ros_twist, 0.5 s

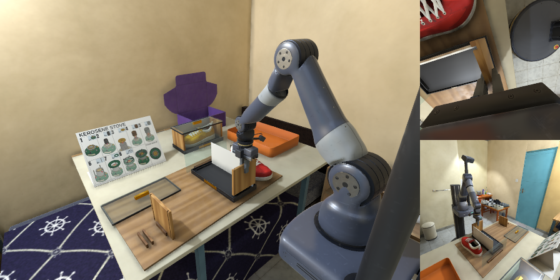R 511 -32 930, 0 0 -100, -100 -6 0, 11. Base. Camera -127 584 1480, 75 -51 -41, -58 -81 -4

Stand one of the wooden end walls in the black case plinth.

twist: {linear: {x: 0.000, y: -0.001, z: -0.039}, angular: {x: 0.00, y: 0.00, z: 0.00}}
gripper: {position: 0.000}
cmd_vel: {linear: {x: 0.000, y: 0.000}, angular: {z: 0.000}}
